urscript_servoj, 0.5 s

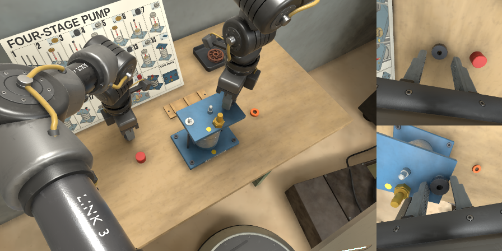R joints 105 7 -109 103 -71 11 154, 479 -58 185, 0 0 -100, 52 -86 0, 37. L joints 93 14 -126 73 -57 12 62, 601 190 52, 0 0 -100, -100 0 0, 44. Torso joints 788. Camera 200 243 739, 41 -27 -87, -50 -87 3
servoj([1.8253, 0.1306, -1.8941, 1.7945, -1.2353, 0.1861, 2.6820]) # right
rq_move(169) # right
servoj([1.6195, 0.2458, -2.1927, 1.2774, -0.9892, 0.2109, 1.0781]) # left
rq_move(154) # left
set_torso([0.788])

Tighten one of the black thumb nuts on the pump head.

servoj([1.8862, 0.1074, -1.9891, 1.8056, -1.1321, 0.2210, 1.6848]) # right
servoj([1.6190, 0.2451, -2.1930, 1.2762, -0.9890, 0.2113, 1.0777]) # left
